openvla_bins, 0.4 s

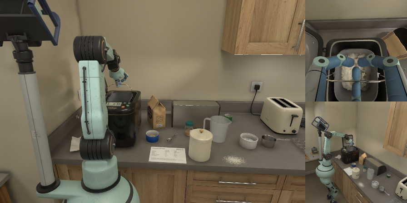R -213 -128 1249, 8 46 88, 82 47 -32, 11, tips 0 -13 132, 11 6 133, -13 8 133. Base. Camera 699, -1 -93 -37

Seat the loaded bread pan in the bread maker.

128 129 130 128 128 128 0 128 128 128 128 128 128 129 127 127 128 128 128
